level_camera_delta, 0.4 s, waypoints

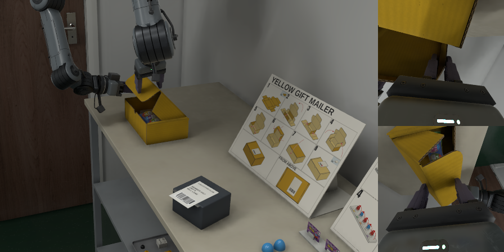R -112 680 1705, -7 90 43, -91 12 -41, 66. L -166 740 1831, 87 22 44, -46 6 89, 22. Base. Camera 863, 2 44 90, 100 -4 0

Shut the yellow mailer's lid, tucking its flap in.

R500501500500500500499 L465492495501501502509
